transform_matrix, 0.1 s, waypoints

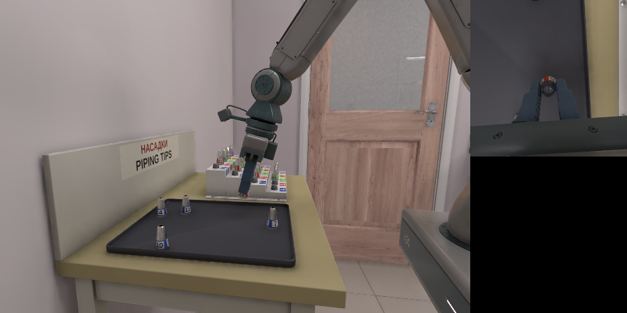R 497 -67 73, 25 4 -97, 14 -99 0, 19. Camera 336 484 233, 31 -94 -16, -95 -31 -1
matrix: 0.958 0.137 0.254 0.497 0.131 -0.991 0.038 -0.067 0.257 -0.003 -0.967 0.073; gripper: 0.019

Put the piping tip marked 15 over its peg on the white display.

matrix: 0.958 0.137 0.253 0.484 0.131 -0.991 0.040 -0.124 0.256 -0.005 -0.967 0.083; gripper: 0.016
